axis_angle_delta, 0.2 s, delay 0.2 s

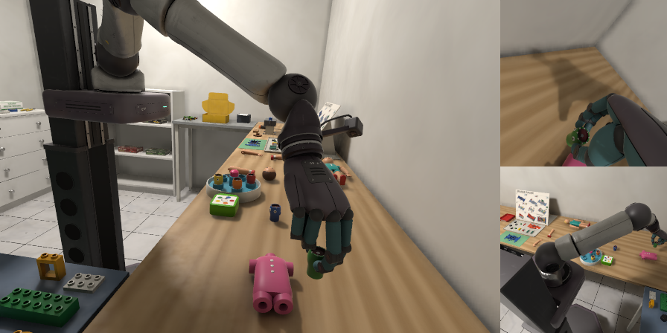R 649 -399 898, 0 0 -100, 42 -91 1, 21, tips 15 27 124, 24 63 125, 7 64 125, -10 40 59, -21 40 54. Base. Camera 598 -725 1116, -16 94 -29, 98 18 6

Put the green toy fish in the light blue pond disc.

position: -5.7 9.3 1.9; rotation: 0.02 0.01 1.00 16.7; gripper: 0.6; thumb: 0.1 1.2 -0.3; index: -0.1 -0.7 -0.2; middle: 0.0 -0.6 -0.2; ring: -0.1 0.2 -0.4; little: 0.0 0.1 -0.2
